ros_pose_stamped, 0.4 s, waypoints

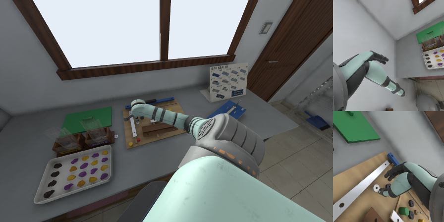R 514 -339 867, -1 0 -100, 90 -43 -1, 33, tips 12 17 105, 20 62 106, 5 62 105. L 388 329 1344, 0 0 -100, -100 0 0, 81, tips 13 10 103, 18 -89 104, 3 -90 105. Base. Head -52 44. Camera 71 -64 1451, 40 -57 -72, -79 -62 4
right_pose: {position: {x: 0.5139, y: -0.3389, z: 0.8670}, orientation: {x: -0.844, y: -0.536, z: 0.002, w: 0.002}}
right_gripper: {position: 0.0328}
right_thumb: {thumb_x: 0.0125, thumb_y: 0.0168, thumb_z: 0.1047}
right_index: {index_x: 0.0202, index_y: 0.0619, index_z: 0.1059}
right_middle: {middle_x: 0.0054, middle_y: 0.0624, middle_z: 0.1052}
left_pose: {position: {x: 0.3875, y: 0.3292, z: 1.3438}, orientation: {x: 0.707, y: -0.707, z: 0.001, w: 0.000}}
left_gripper: {position: 0.0806}
left_thumb: {thumb_x: 0.0127, thumb_y: 0.0104, thumb_z: 0.1033}
left_index: {index_x: 0.0178, index_y: -0.0891, index_z: 0.1042}
left_middle: {middle_x: 0.0034, middle_y: -0.0896, middle_z: 0.1052}
base: {forward: 0.0000, left: 0.0000, turn_left: 0.000}
head: {pan: -0.906, tilt: 0.767}

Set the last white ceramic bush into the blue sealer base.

right_pose: {position: {x: 0.5108, y: -0.3392, z: 0.8209}, orientation: {x: -0.844, y: -0.536, z: 0.001, w: 0.002}}
right_gripper: {position: 0.0330}
right_thumb: {thumb_x: 0.0126, thumb_y: 0.0166, thumb_z: 0.1047}
right_index: {index_x: 0.0202, index_y: 0.0620, index_z: 0.1059}
right_middle: {middle_x: 0.0053, middle_y: 0.0624, middle_z: 0.1052}
left_pose: {position: {x: 0.3872, y: 0.3286, z: 1.3440}, orientation: {x: 0.707, y: -0.707, z: 0.000, w: 0.000}}
